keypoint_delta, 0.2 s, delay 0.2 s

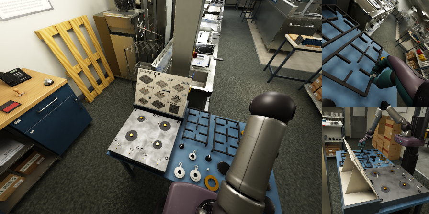R 525 780 342, 1 100 0, 34 -1 94, 2, tips 15 38 124, 24 54 125, 6 55 125, -10 41 57, -22 41 52. Base. Camera 886, 0 75 66, 100 0 0

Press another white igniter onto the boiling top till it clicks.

R388481510500499503497499494t501512495i498494498m500493497r499501499l500500499 B500500500
